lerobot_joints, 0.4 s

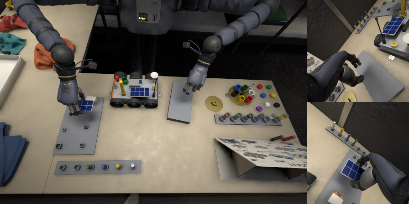R joints 114 57 -122 103 68 -51 57, 596 -291 143, 1 0 -100, 100 0 1, 52, tips 15 13 124, 23 79 125, 7 79 125, -10 42 56, -22 41 51. L joints 117 64 -123 127 67 -47 47, 479 210 134, 0 -1 -100, -91 42 0, 32, tips 15 -23 124, 24 -70 125, 6 -70 125, -10 -40 66, -21 -39 60. Torso joints 700. Base. Camera 883 -7 744, -46 6 -89, 1 100 6
{"right_j1.pos": 113.7, "right_j2.pos": 56.9, "right_j3.pos": -121.8, "right_j4.pos": 103.5, "right_j5.pos": 68.4, "right_j6.pos": -50.7, "right_j7.pos": 56.5, "right_grip.pos": 54, "right_thumb_x.pos": 14.7, "right_thumb_y.pos": 12.6, "right_thumb_z.pos": 124.2, "right_index_x.pos": 23.4, "right_index_y.pos": 79.2, "right_index_z.pos": 125.2, "right_middle_x.pos": 6.7, "right_middle_y.pos": 79.0, "right_middle_z.pos": 125.1, "right_ring_x.pos": -10.1, "right_ring_y.pos": 42.4, "right_ring_z.pos": 55.9, "right_little_x.pos": -21.8, "right_little_y.pos": 41.3, "right_little_z.pos": 51.1, "left_j1.pos": 116.6, "left_j2.pos": 64.3, "left_j3.pos": -123.4, "left_j4.pos": 126.6, "left_j5.pos": 66.8, "left_j6.pos": -47.0, "left_j7.pos": 47.2, "left_grip.pos": 34, "left_thumb_x.pos": 15.2, "left_thumb_y.pos": -22.8, "left_thumb_z.pos": 124.0, "left_index_x.pos": 23.8, "left_index_y.pos": -70.1, "left_index_z.pos": 125.3, "left_middle_x.pos": 5.9, "left_middle_y.pos": -70.3, "left_middle_z.pos": 125.0, "left_ring_x.pos": -10.0, "left_ring_y.pos": -40.2, "left_ring_z.pos": 66.2, "left_little_x.pos": -21.1, "left_little_y.pos": -38.6, "left_little_z.pos": 59.9, "t1.pos": 700.2, "forward.pos": 0.0, "left.pos": 0.0, "turn_left.pos": 0.0}

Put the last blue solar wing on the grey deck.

{"right_j1.pos": 123.2, "right_j2.pos": 62.2, "right_j3.pos": -119.7, "right_j4.pos": 124.6, "right_j5.pos": 68.4, "right_j6.pos": -64.6, "right_j7.pos": 67.8, "right_grip.pos": 38, "right_thumb_x.pos": 15.1, "right_thumb_y.pos": 24.7, "right_thumb_z.pos": 122.8, "right_index_x.pos": 22.9, "right_index_y.pos": 74.2, "right_index_z.pos": 124.7, "right_middle_x.pos": 6.6, "right_middle_y.pos": 71.8, "right_middle_z.pos": 123.6, "right_ring_x.pos": -10.1, "right_ring_y.pos": 43.0, "right_ring_z.pos": 55.6, "right_little_x.pos": -21.1, "right_little_y.pos": 40.5, "right_little_z.pos": 52.0, "left_j1.pos": 116.5, "left_j2.pos": 64.3, "left_j3.pos": -123.4, "left_j4.pos": 126.5, "left_j5.pos": 66.8, "left_j6.pos": -46.9, "left_j7.pos": 47.2, "left_grip.pos": 33, "left_thumb_x.pos": 15.0, "left_thumb_y.pos": -22.7, "left_thumb_z.pos": 124.0, "left_index_x.pos": 23.8, "left_index_y.pos": -70.3, "left_index_z.pos": 125.4, "left_middle_x.pos": 5.9, "left_middle_y.pos": -70.4, "left_middle_z.pos": 125.0, "left_ring_x.pos": -10.1, "left_ring_y.pos": -40.3, "left_ring_z.pos": 66.2, "left_little_x.pos": -20.7, "left_little_y.pos": -38.6, "left_little_z.pos": 59.9, "t1.pos": 700.3, "forward.pos": 0.0, "left.pos": 0.0, "turn_left.pos": 0.0}
